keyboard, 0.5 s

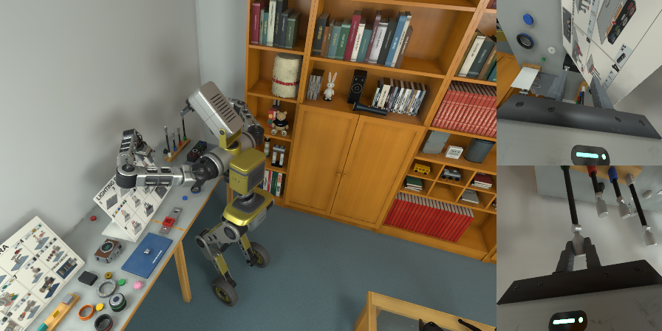R -415 984 1794, -73 67 -14, 19 0 -98, 20. L -515 982 1267, 11 94 33, -95 0 33, 45. Base. Camera 1227, 2 62 78, 100 -3 0

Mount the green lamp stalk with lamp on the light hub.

R> d5 r97 s4 x20
